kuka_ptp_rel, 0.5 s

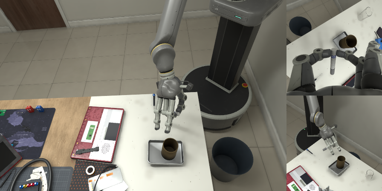R joints 6 51 16 88 21 36 -40, 731 188 160, 21 47 -86, 95 9 29, 11, tips 0 -20 158, 30 110 169, 0 15 160, -30 100 174. Torso joints 817. Camera 1093 479 927, -35 -49 -80, -72 68 -11

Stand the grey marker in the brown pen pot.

PTP_REL {A1 6.97, A2 12.46, A3 14.57, A4 -12.74, A5 16.54, A6 1.25, A7 -4.20}
GRIP(0.0)
